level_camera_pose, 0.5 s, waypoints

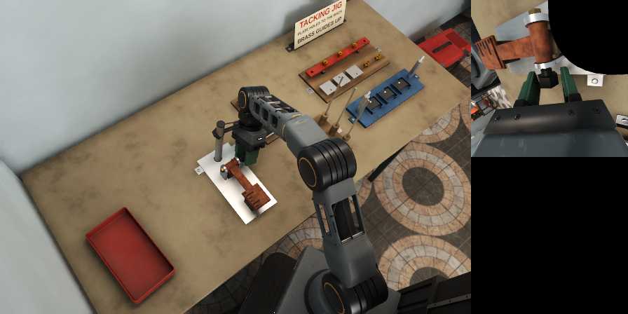R 112 1036 552, -4 86 -51, -55 41 73, 38. Base. Camera 1088, 7 88 47, 100 -8 0
R528759388496586449445541573038 B500500500

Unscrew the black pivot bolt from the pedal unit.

R528759388492588453443534575000
